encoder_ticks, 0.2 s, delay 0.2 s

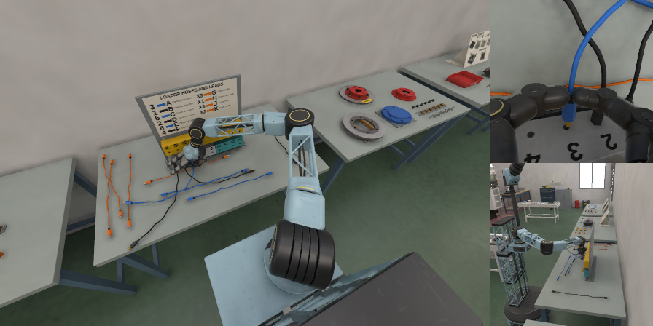R joints 39 90 80 101 -85 63 -32, 737 181 54, 4 31 -95, -3 95 31, 2, tips 0 -14 158, 30 116 165, 0 11 161, -30 119 162. Torso joints 619. Base. Camera 9 172 915, 57 -25 -78, -41 -91 0
2497,3077,2956,3195,1080,2766,1681,2,0,-14,158,30,116,165,0,11,161,-30,119,162,619,0,0,2048

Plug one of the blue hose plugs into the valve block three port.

2492,3079,2957,3180,1089,2768,1675,0,0,-11,157,30,119,162,0,5,157,-30,119,161,619,0,0,2048
